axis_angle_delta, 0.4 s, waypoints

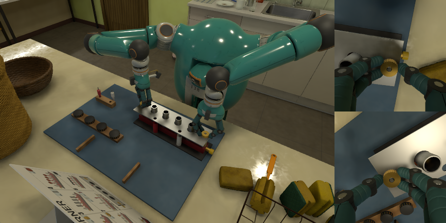R 346 -232 113, 1 1 -100, 68 73 1, 20, tips 0 -19 146, 12 19 147, -12 18 147. L 431 55 113, 0 0 -100, 19 98 0, 21, tips 0 20 146, 12 -18 146, -12 -19 147. Base. Camera 970 66 683, -71 -21 -67, -31 95 2

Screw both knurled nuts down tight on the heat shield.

right position: -0.1 0.1 0.0; rotation: 0.00 0.00 -1.00 21.5; gripper: 0.3; thumb: 0.0 1.1 -0.5; index: 0.0 -1.0 -0.4; middle: 0.0 -0.9 -0.4
left position: 0.1 0.0 -0.1; rotation: 0.00 0.00 -1.00 21.5; gripper: 0.4; thumb: 0.0 -1.1 -0.5; index: 0.0 0.7 -0.3; middle: 0.0 1.0 -0.3
base: 0.0 0.0 0.0
